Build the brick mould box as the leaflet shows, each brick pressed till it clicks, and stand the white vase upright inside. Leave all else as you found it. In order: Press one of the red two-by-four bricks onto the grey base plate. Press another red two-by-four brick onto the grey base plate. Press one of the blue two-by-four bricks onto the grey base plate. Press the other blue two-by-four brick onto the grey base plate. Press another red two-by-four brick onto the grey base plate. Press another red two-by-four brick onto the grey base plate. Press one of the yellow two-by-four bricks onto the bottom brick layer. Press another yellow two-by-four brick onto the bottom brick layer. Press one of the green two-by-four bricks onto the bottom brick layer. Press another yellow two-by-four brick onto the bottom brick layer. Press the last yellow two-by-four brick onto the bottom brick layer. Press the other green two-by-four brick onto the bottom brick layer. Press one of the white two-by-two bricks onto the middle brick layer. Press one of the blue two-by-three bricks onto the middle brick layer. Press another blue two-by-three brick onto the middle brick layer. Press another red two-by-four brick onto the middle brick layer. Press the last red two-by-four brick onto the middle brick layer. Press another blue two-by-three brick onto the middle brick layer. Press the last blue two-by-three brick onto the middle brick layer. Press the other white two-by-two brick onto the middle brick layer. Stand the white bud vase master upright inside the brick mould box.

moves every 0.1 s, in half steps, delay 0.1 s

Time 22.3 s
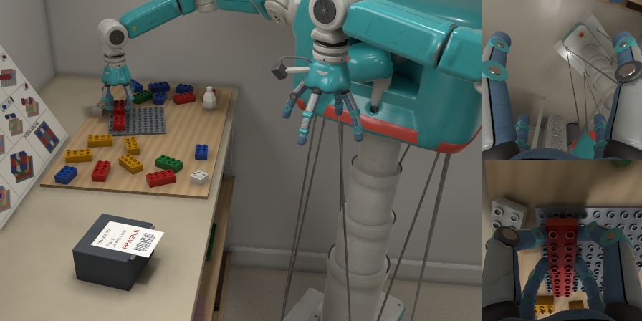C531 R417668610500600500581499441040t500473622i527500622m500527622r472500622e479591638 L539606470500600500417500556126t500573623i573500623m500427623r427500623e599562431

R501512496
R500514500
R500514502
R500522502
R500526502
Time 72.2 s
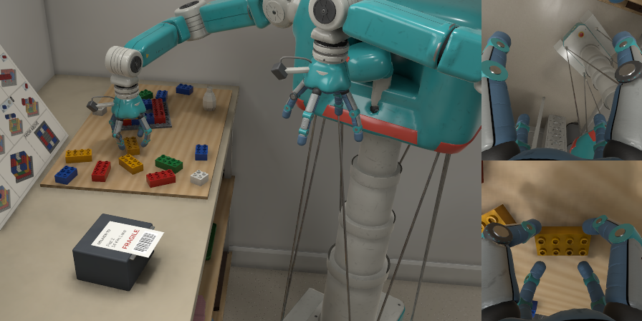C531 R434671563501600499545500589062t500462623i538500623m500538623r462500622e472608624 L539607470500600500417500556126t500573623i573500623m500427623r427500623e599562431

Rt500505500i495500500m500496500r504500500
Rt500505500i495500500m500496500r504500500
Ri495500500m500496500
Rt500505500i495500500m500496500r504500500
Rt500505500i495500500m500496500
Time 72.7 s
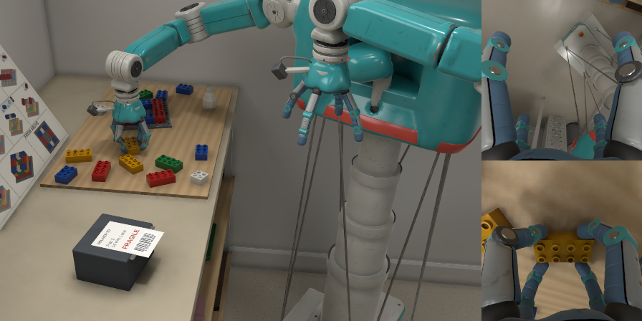C531 R434672563501600499545500589048t500471623i530500623m500532623r468500623e472609623 L539607470500600500417500556126t500573623i573500623m500427623r427500623e599562431

R500494502t500501500i499500500m500499500r501500500
R499476508500502500500t500512495i483500493m500482494r517500494e503494506
R499456518500506500500t500523488i468500482m500467483r533500484e505482515
R493446542500526500500t500530483i460500473m500459474r541500475e514472532
R490444567500548500500t500528484i462500475m500461475r539500476e524472542
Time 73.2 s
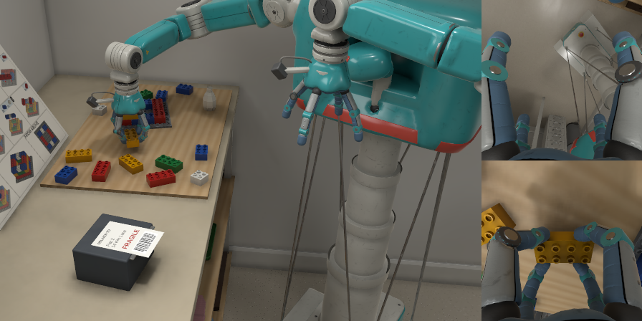C531 R433665567501600499553500585041t500474622i527500622m500528622r471500622e473605627 L539607470500600500417500556126t500573623i573500623m500427623r427500623e599562431

R488446577500562500500e530476543
R486450580502568500500e534484541
R486464580502574500500
R486478580502578500500
R486490580502578500500
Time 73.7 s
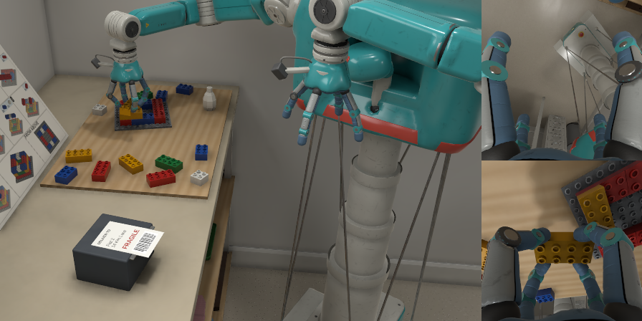C531 R429654589501600499594499534041t500474622i526500622m500528622r472500622e482602637 L539607470500600500417500556126t500573623i573500623m500427623r427500623e599562431

R488498579500578500500
R486502580500578500500
R486508582502576500500
R486522582502570500500
R486534580502562500500
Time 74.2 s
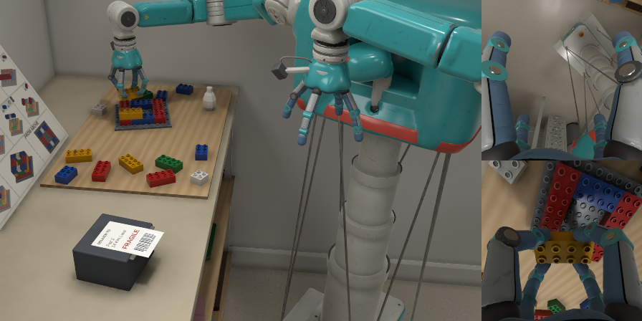C531 R425655609501600499595499470041t500474622i526500622m500528622r472500622e489604642 L539606470500600500417500556126t500573623i573500623m500427623r427500623e599562431

R489536563500544500500
R493532542500522500500
R496520521
R499510504e501512496
R500502500500500500500
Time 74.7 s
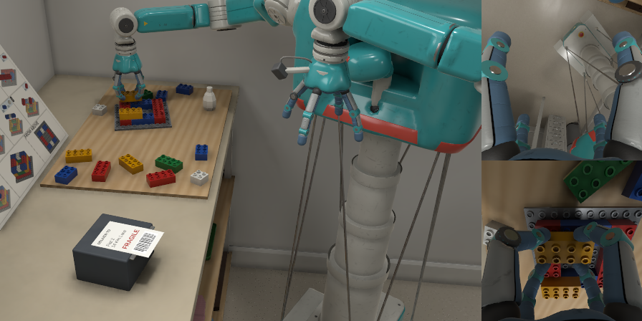C531 R423663621501600499583499445041t500474622i526500622m500528622r472500622e492607642 L539606470500600500417500556126t500573623i573500623m500427623r427500623e599562431

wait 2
R502498500
hold
R498498502500500502500
R494500503499500504500
R496504503
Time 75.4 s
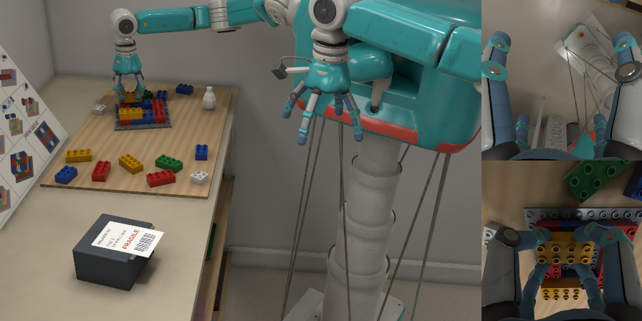C531 R423664621500600499583499444041t500474622i526500622m500528622r472500622e492608642 L539606470500600500417500556126t500573623i573500623m500427623r427500623e599562431

R498510502
R500514500
R500516500
R500522500
R500526500
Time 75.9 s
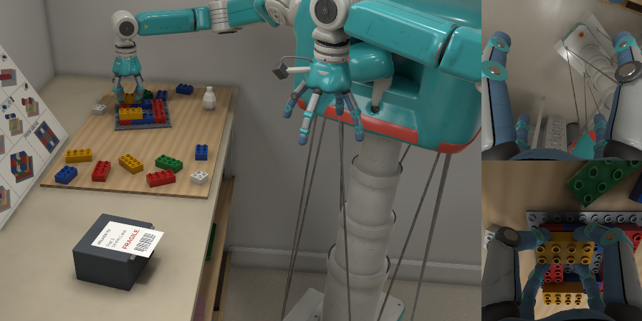C531 R422666622499600499583500445041t500474622i526500622m500528622r472500622e492609641 L540606470500600500417500556126t500573623i573500623m500427623r427500623e599562431

R500526500
hold
hold
R502510500t500515494i478500491m500478491r522500491
R502500500t500499500i499500500m500499500r501500500
R502498500t500498500i501500500m500501500r499500500
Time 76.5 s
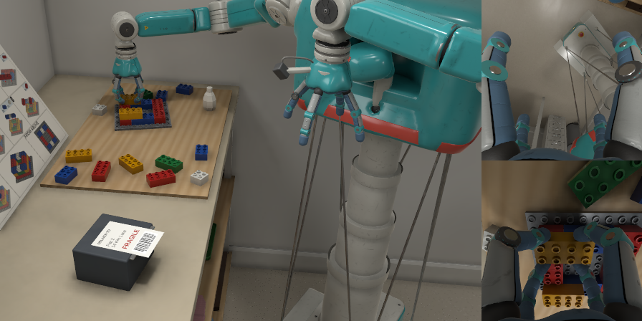C531 R422666622499600499583500445041t500474622i527500622m500528622r472500622e492609641 L540607470500600500417500556126t500573623i573500623m500427623r427500623e599562431

R500492500t500498500i503500500m500502500r498500500
R500476500t500497500i503500500m500503500r497500500
R500460500
R502468500i502500500m500502500
Rt500498500i502500500m500501500
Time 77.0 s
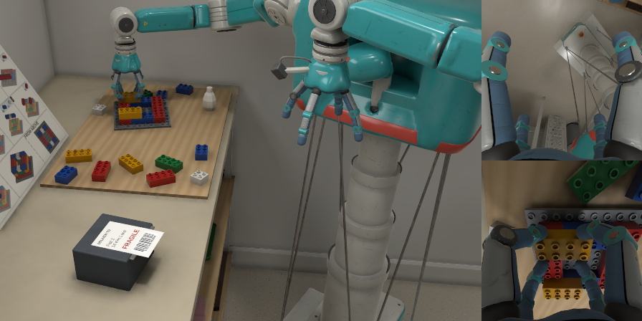C531 R422662622499600498583500445049t500470622i531500622m500532622r467500622e492607642 L539606470500600500417500556126t500573623i573500623m500427623r427500623e599562431

Rt500497500i503500500
Rt500497501i503500501m500501501r499500501
Rm500502501r498500501
Rt500493502i509500502m500507502r492500502
Rt500482503i528500502m500518503r472500502
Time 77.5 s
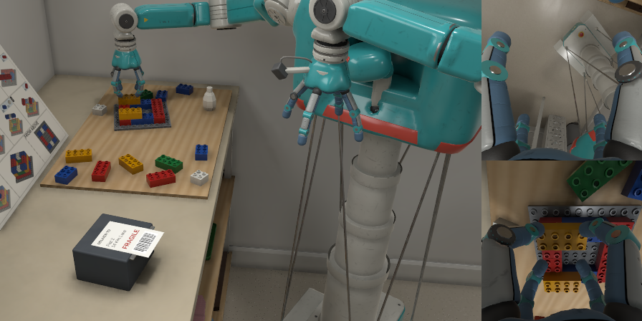C531 R422660622499600498583500444055t500466623i534500623m500534623r466500623e492607643 L539606470500600500417500556126t500573623i573500623m500427623r427500623e599562431

Rt500472502i550500493m500530501r450500493
Rt500468499i548500489m500532499r452500489
Ri537500484m500524497r464500485
Rt500488497i516500491r483500490
Ri510500492r489500492
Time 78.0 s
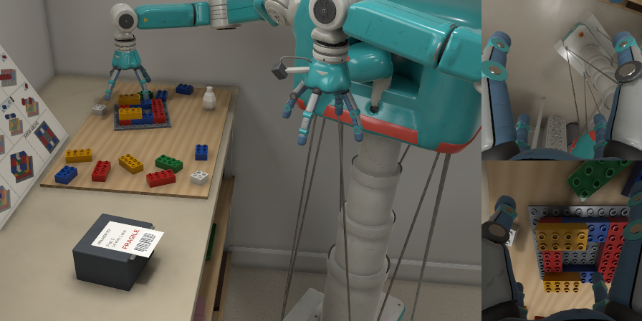C531 R422660622499600498583500444126t500430624i589500614m500570624r412500615e492607643 L539606470500600500417500556126t500573623i573500623m500427623r427500623e599562431

hold
R500496502t500504500m500496500
R500492502t500514500m500488500
R501488506t500513500
R504486511500502500500t500510499m500490499
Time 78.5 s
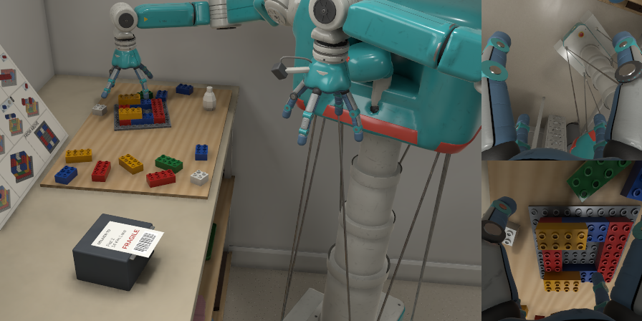C531 R422660622499600498583500444115t500436624i596500609m500565624r404500608e492606643 L539606470500600500417500556126t500573623i573500623m500427623r427500623e599562431

R508488519500506500500t500506500m500490500
R508492523500508500500t500504500m500489500
R509494525500508500500t500504500m500488500
R508496523502510500500t500505500m500489500
R508498523502510500500t500507500m500489500
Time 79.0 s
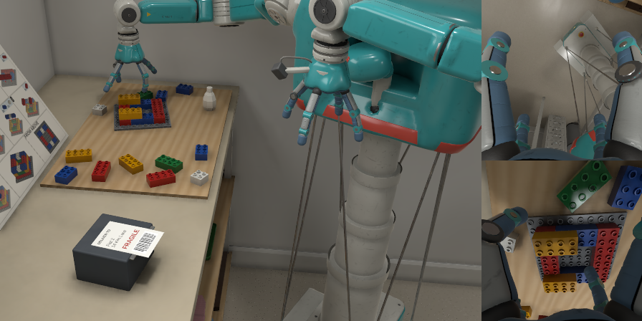C531 R424658627499600499580500440090t500446623i596500608m500549623r404500608e494605645 L539606470500600500417500556126t500573623i573500623m500427623r427500623e599562431

R509498525500510500500t500508500m500488500
R509498525500510500500t500508500m500488500
R508500523500510500500t500508500m500488500
R506500523500510500500t500508500m500493500
R506500523502510498500t500511500m500494500
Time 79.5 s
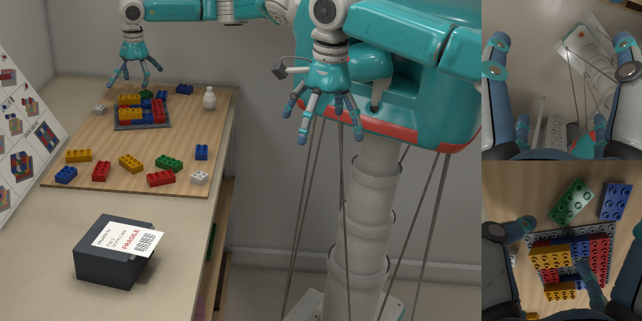C531 R426658634499600499573500432062t500457623i596500608m500533624r404500608e497605646 L539606470500600500417500556126t500573623i573500623m500427623r427500623e599562431

R508502523502510498500t500512500m500496500
R508506521500510500500t500504500m500497499
R508508521500508500500t500508497i498500502m500485495r501500501e510512500
R507510517500504500500t500503500i501500500m500499500r501500500
R504514511500502500500t500508498i499500501m500491497r501500501
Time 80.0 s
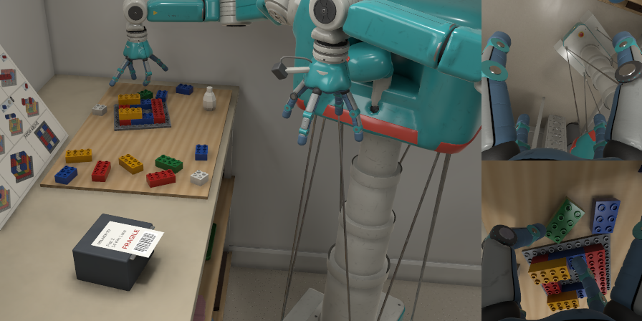C531 R428660640500600500567500426040t500470622i595500609m500523621r404500609e500606647 L539606470500600500417500556126t500573623i573500623m500427623r427500623e599562431

R503512508t500515495i495500504m500483492r503500502
R501506506t500500501i499500500m500501500r498500498
R500502502i503500497m500509503
Ri504500497
hold
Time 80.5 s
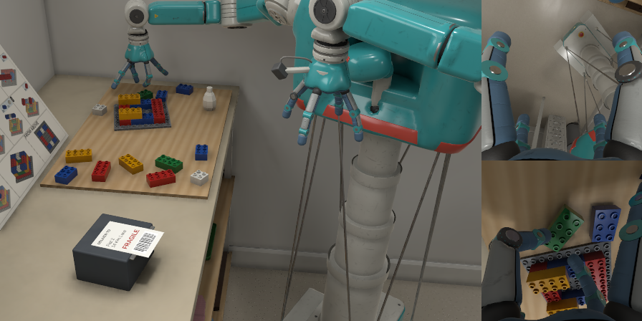C531 R429662641500600500567500426034t500474623i592500613m500522621r405500609e500607647 L539606470500600500417500556126t500573623i573500623m500427623r427500623e599562431

Ri503500497
R500500502i503500497
R501514504500502502500i503500497
R499530504i502500498
R498536502498502502500
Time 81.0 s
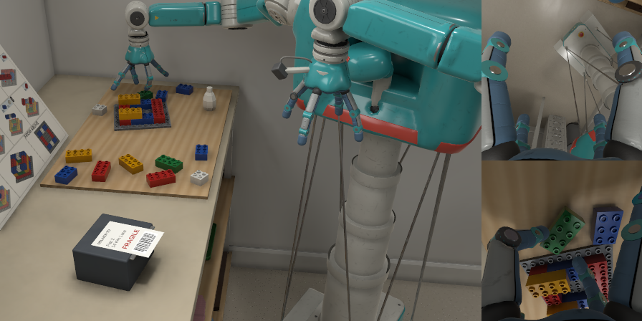C531 R429665641499600500566500425042t500472623i593500611m500527623r404500608e501607647 L539606470500600500417500556126t500573623i573500623m500427623r427500623e599562431

R500536502t500505500i503500497m500497501
R500526502m500496501
R500512500t500505500m500495500
Rt500505500m500494500
Rt500505500m500494500
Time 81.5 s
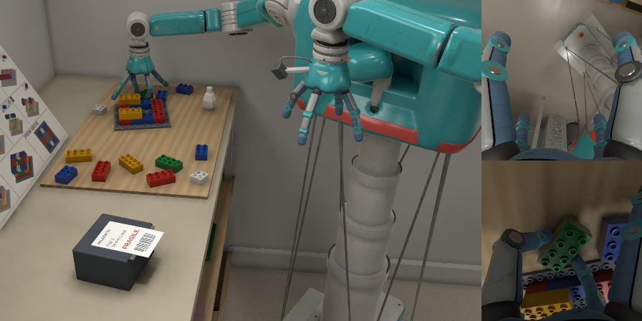C531 R428672642499600499566500425032t500478623i592500612m500523623r404500608e501611645 L539606470500600500417500556126t500573623i573500623m500427623r427500623e599562431

R500498502t500505500m500494500
Rt500506497m500490496r501500501
Rt500517490i501500499m500474485r504500504
R500494500t500527482i499500501m500462471r505500504
R500476500t500529480i496500503m500461468r505500504
R500452498500498500500i496500503m500461469r505500504
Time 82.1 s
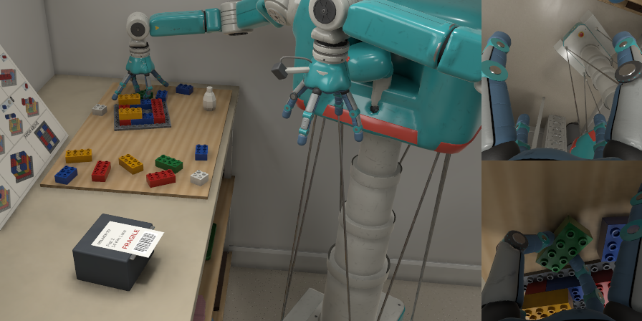C531 R428672642499600499566500425026t500481622i591500613m500520623r406500611e501611645 L539607470500600500417500556126t500573623i573500623m500427623r427500623e599562431

R498430486500492500500i496500503r505500504
R495420470500480500500i495500503r506500504
R489438449500460500500r506500504
R484466432502442500500r506500504e472488489
R481484426502432500500i496500502r506500503
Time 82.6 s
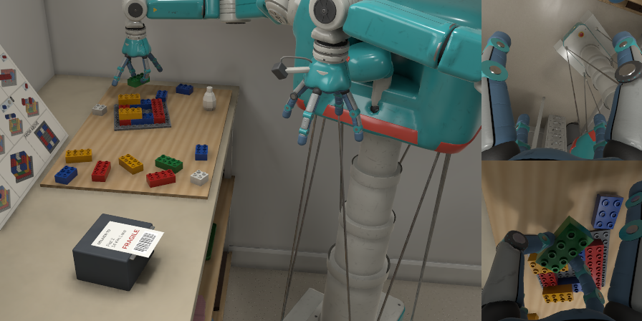C531 R427656635499600500577501437025t500481622i585500618m500520623r414500617e499603648 L539606470500600500417500556126t500573623i573500623m500427623r427500623e599562431

R483494426500428500500t500527482i495500503m500461469
R483502426500430500500
R483506430500436500500i496500502r504500502
R486512446500456500500
R491516463498476500500
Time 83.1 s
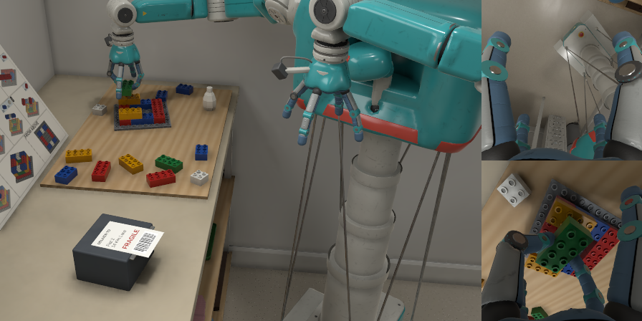C531 R421655613499600500600501501025t500481622i579500621m500520623r422500620e487601642 L539607470500600500417500556126t500573623i573500623m500427623r427500623e599562431

R496512480i498500501r503500501
R499506494
R500502500500500500500
hold
hold
